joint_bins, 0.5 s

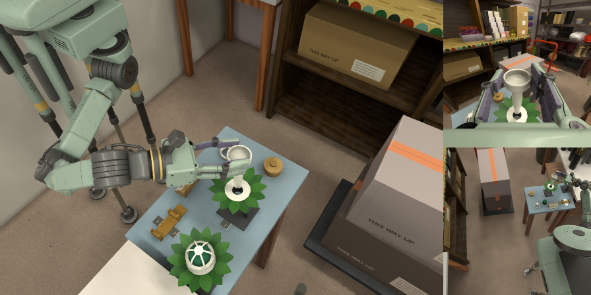R joints 78 77 -49 96 -58 62 -32, 766 -157 1111, 66 73 -17, 74 -67 0, 52. Torso joints 563. Base. Camera 960 -496 1669, -33 49 -81, 84 54 -1

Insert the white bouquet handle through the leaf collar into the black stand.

135 106 115 141 118 125 117 89 128 128 128 128
